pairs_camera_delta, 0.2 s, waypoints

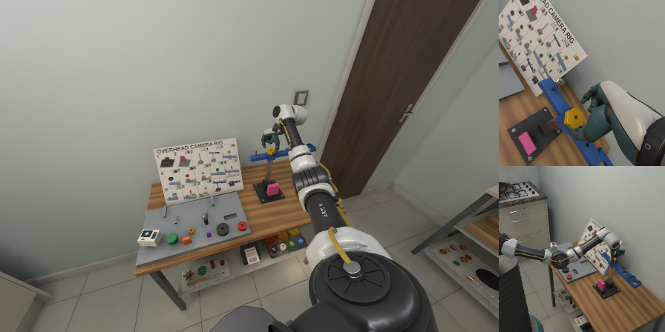R 101 -88 835, -1 79 61, -70 -44 56, 36, tips 9 10 124, 15 78 125, 6 44 74, -10 40 66, -21 39 59. Base. Head -41 36. Camera 710, 2 -79 -61

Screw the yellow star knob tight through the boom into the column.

position x=-16 y=+13 z=-17 rotation rx=-0.1 ry=-0.2 rz=+0.4 grip=-4 thumb thumb_x=+7 thumb_y=+5 thumb_z=+0 index index_x=+0 index_y=+0 index_z=+0 middle middle_x=+0 middle_y=+0 middle_z=-1 ring ring_x=+0 ring_y=+0 ring_z=+0 little little_x=+0 little_y=+0 little_z=+0 | base forward=+0 left=+0 turn_left=+0.0 | head pan=+0.1 tilt=+0.0
